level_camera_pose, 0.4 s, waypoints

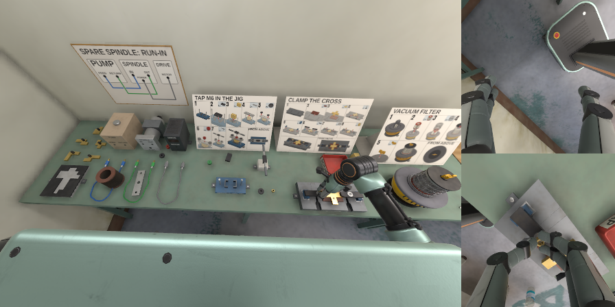R 402 667 223, 0 100 0, 66 0 75, 0, tips 0 -9 145, 12 8 146, -12 8 146. L -328 777 -1, 0 100 0, 75 0 -67, 126, tips 0 75 145, 12 -74 147, -12 -74 147. Base. Camera 1609, 0 84 54, 100 0 0
R601667306500600500566500575000t500500500i500500500m500500500 L418694250500600500575500433126t500500500i500500500m500500500 B500500500

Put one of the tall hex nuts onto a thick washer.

R600667306500600500600500498000t500509496i500494497m500492496 B500501500
